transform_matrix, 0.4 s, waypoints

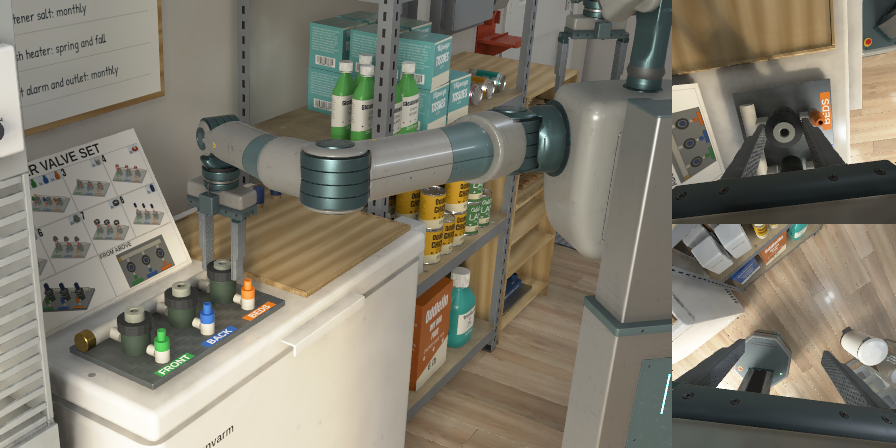R 503 -140 1162, 0 0 -100, 0 -100 0, 128. L 166 745 929, 0 0 -100, -73 -69 0, 59. Base. Camera -1382 915 1691, 89 -22 -40, -23 -97 4
right matrix: 1.000 -0.001 -0.002 0.503 -0.001 -1.000 -0.001 -0.140 -0.002 0.001 -1.000 1.162; gripper: 0.128
left matrix: 0.687 -0.727 0.001 0.166 -0.727 -0.687 0.000 0.745 0.001 -0.001 -1.000 0.929; gripper: 0.059
base: 0.000 0.000 0.000

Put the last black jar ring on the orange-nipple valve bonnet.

right matrix: 1.000 -0.001 -0.003 0.504 -0.001 -1.000 0.000 -0.140 -0.003 0.000 -1.000 1.162
left matrix: -0.195 -0.981 -0.001 0.166 -0.981 0.195 -0.002 0.744 0.002 0.000 -1.000 0.925; gripper: 0.056
